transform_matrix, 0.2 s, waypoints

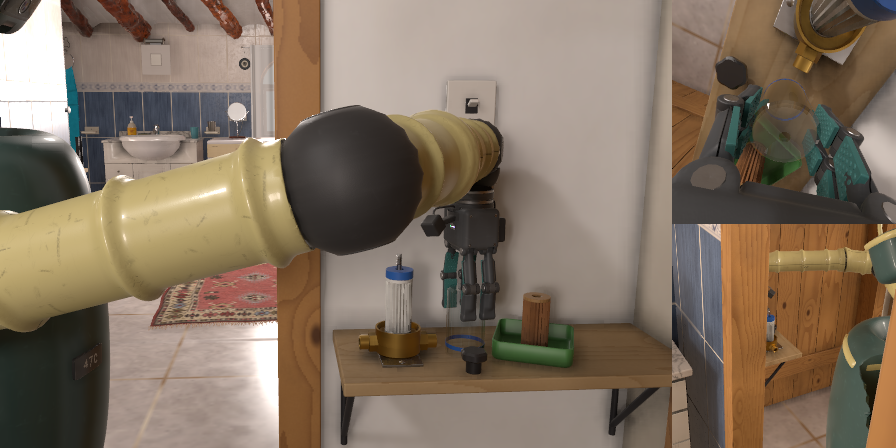R 665 271 899, 0 0 -100, -42 91 -1, 56. Camera 665 -703 1194, -20 96 -18, 98 20 0
matrix: -0.905 -0.425 0.004 0.665 -0.425 0.905 -0.004 0.271 -0.002 -0.006 -1.000 0.899; gripper: 0.056

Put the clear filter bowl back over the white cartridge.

matrix: -0.905 -0.425 0.003 0.665 -0.425 0.905 -0.006 0.271 0.000 -0.006 -1.000 0.969; gripper: 0.047
